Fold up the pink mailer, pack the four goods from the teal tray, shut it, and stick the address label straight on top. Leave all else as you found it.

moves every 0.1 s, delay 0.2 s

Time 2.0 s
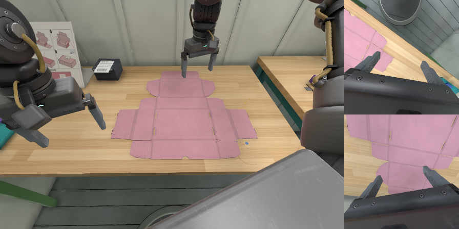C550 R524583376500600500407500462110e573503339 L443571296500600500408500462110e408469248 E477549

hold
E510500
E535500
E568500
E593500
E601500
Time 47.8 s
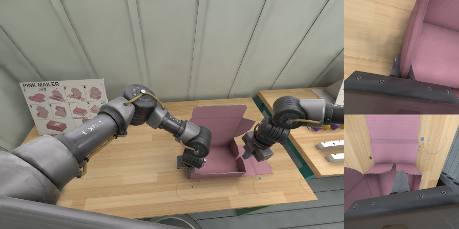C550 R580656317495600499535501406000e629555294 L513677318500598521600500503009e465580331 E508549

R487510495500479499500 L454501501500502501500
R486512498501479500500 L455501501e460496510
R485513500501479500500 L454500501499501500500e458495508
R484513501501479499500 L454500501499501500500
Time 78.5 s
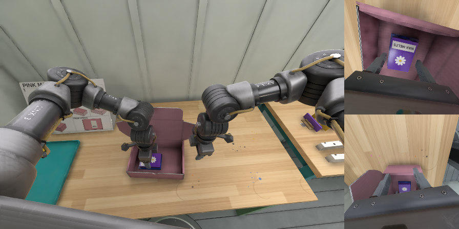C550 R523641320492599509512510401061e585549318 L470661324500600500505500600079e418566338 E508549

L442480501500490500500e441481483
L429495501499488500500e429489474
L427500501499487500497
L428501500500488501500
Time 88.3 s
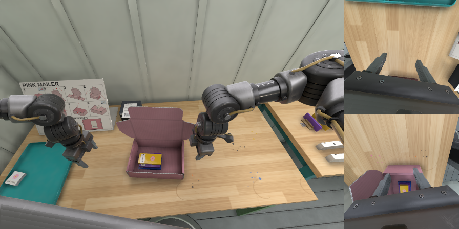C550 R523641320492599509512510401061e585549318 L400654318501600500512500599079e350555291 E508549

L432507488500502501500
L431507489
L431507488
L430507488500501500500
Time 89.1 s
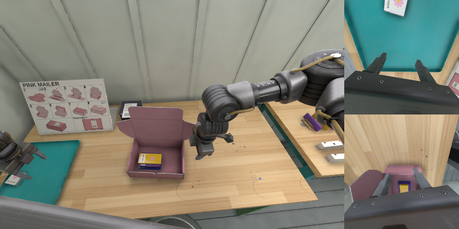C550 R523641320492599509512510401061e585549318 L346660310501600500516500599079e340556260 E508549

L450505492500501501500
L465504494500501501500
L482501498
hold
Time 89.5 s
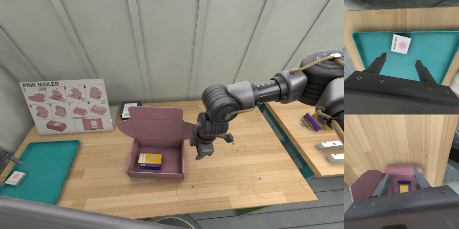C550 R523641320492599509512510401061e585549318 L318663305501600500518500598079e340556261 E508549

hold
hold
hold
L501514500
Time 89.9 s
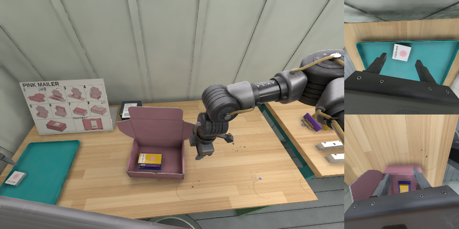C550 R523641320492599509512510401061e585549318 L315663305500600500519500598079e340556261 E508549

L501527500500501500500
L501532499
L501529500
L501520499
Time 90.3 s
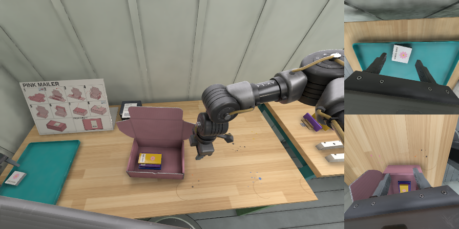C550 R523641320492599509512510401061e585549319 L315668305500600500519500598079e341558265 E508549

L501511499501500500464
hold
hold
hold
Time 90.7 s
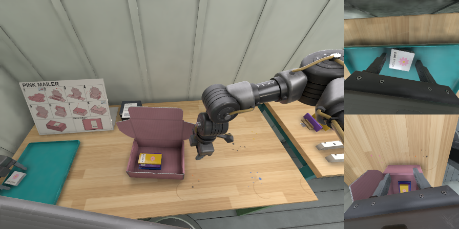C550 R523641320492599509512510401061e585549318 L316677305500600500520500598079e343561270 E508549

hold
hold
L500497500
L500485500
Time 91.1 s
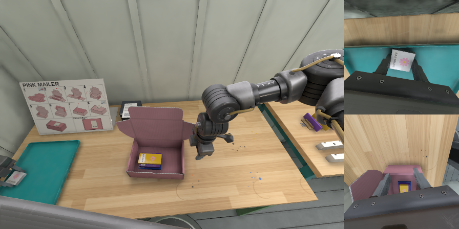C550 R523641320492599509512510401061e585549318 L316677305500600500520500598053e343561270 E508549

L501470500
L506453501
L514445502
L535455505499499500500
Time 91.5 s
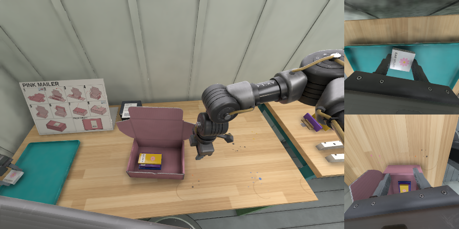C550 R523641320492599509512510401061e585549318 L316671305500600501520499598053e341558266 E508549

L555472509
L567488512499498500500
L571495513
L572498513500498499500
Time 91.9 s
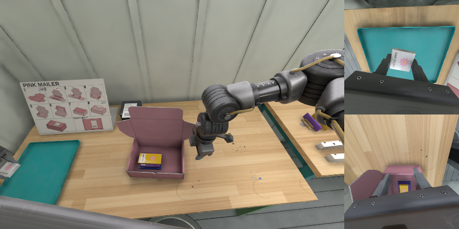C550 R523641320492599509512510401061e585549319 L332653308499600501518500598053e339554255 E508549

L572498512500498499500
L573498511500498499500
L572498511499498499500
L573498512
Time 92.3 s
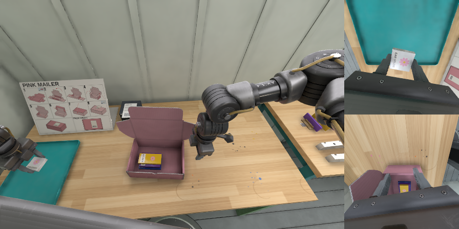C550 R523641320492599509512510401061e585549318 L361652312499600501515499599053e341555264 E508549

L572498513499498499500e519505558
L571498512
L571497512500498500500
L571498511500498500500e539507565
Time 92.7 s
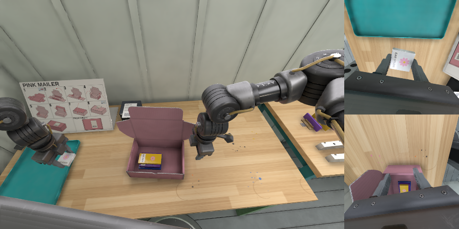C550 R523641320492599509512510401061e585549318 L387651316500600500513500599053e346557280 E508549

L571498511500498499500e550497567
L571498510500498499500e559490566
L570499509500498500500e565491561
L571501507500498500500e569498553
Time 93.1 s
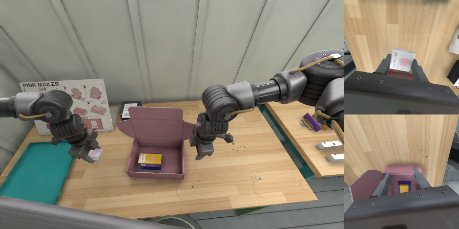C550 R523641320492599509512510401061e585549318 L420650321500600500510500599053e369557315 E508549

L572502505500498500500e575498546
L570504503500498499500e574496537
L565504501500498499500
L552504499
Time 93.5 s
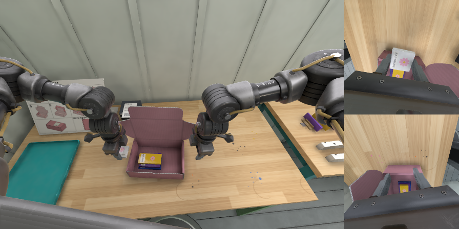C550 R523641320492599509512510401061e585549318 L446651324500600500508500600053e392556330 E508549

L536502499500499500500
L519502500
hold
hold
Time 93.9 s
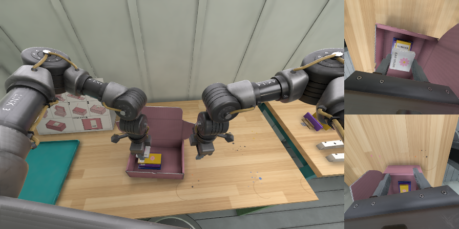C550 R523640320491599509512510401061e585549318 L468652324500600500505500600053e417557339 E508549

hold
hold
L500513500
L500527499
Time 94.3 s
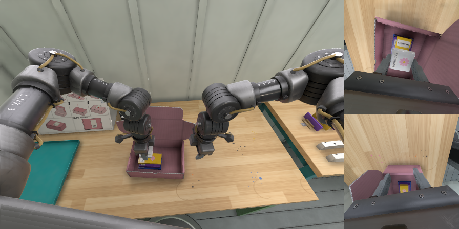C550 R523640320492599509512510401061e585549318 L469652324500600500505500600053e417557339 E508549

L499534499
L499530500
L500522500
L500513500500500500511
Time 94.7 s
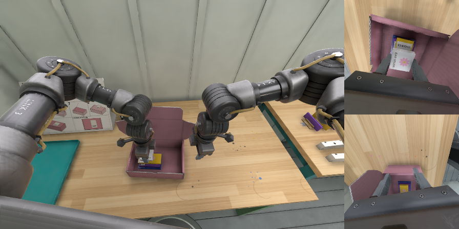C550 R523640320492599509512510401061e585549318 L469661324500600500505500600053e418564338 E508549

L500505500
hold
hold
hold
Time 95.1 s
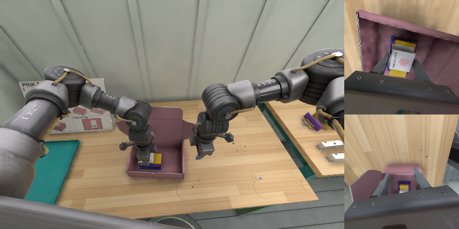C550 R523640320492599509512510401061e585549318 L469667324500600500505500600064e418569337 E508549

hold
R499489500498501508510 L500484500
R497477501497503516523 L499466500500500499505e496472503
R497468501496505522500 L496451500500500496500
R497465500495505526526 L489443500500500491518
R496464501495505527500 L478444500499500482500
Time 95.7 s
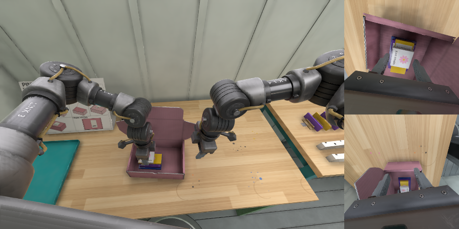C550 R523636320482598508509509401072e594548315 L469661324501600500505500600064e417564338 E508549

R494464503495505527513 L467448501499500475513e395474452
R492468506495504526500 L462451501499499471500e390484431
R492473511496504527500 L462451501498500469514
R494480521497501527500 L465451504498500468500
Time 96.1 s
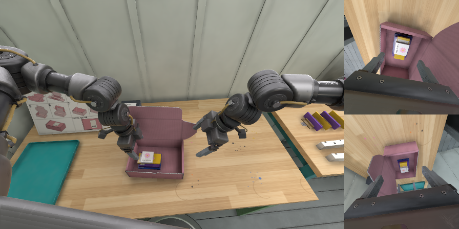C550 R521622321448585504499504400110e616552304 L460638324522597499505500600094e387550329 E508549

R495486532498499528500 L468451509498500467500
R493494541500497528500e502534492 L480463523498501466500
R491501546500497528500 L492478539498503464500
R489510544500497528500 L504493552497504463500
